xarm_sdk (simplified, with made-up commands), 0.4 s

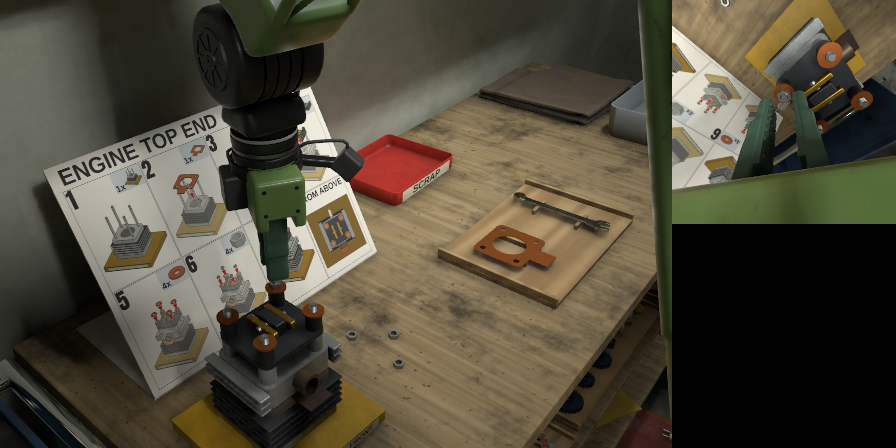R 606 96 191, 0 0 -100, -99 15 0, 19. Base. Camera 65 285 614, 76 -37 -54, -44 -90 -1
arm.set_servo_cartesian([605.6, 95.6, 191.4, -179.8, -0.2, -98.5])
arm.set_gripper_position(156)
base.move(0.0, 0.0, 0.0)

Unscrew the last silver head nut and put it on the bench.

arm.set_servo_cartesian([605.4, 95.5, 177.8, -180.2, 0.0, -99.4])
base.move(0.1, -0.1, 0.0)
